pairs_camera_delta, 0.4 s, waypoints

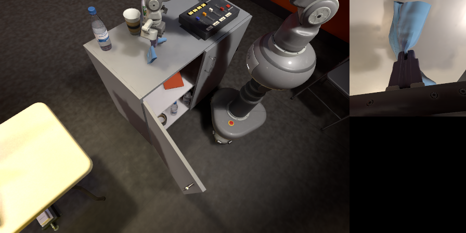R -105 -372 876, -9 40 91, 94 35 -6, 3. Camera 1536, 5 -42 -90

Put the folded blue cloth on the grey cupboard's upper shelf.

position x=+89 y=+105 z=-76 rotation rx=+4.2 ry=-1.1 rz=+16.7 grip=+3
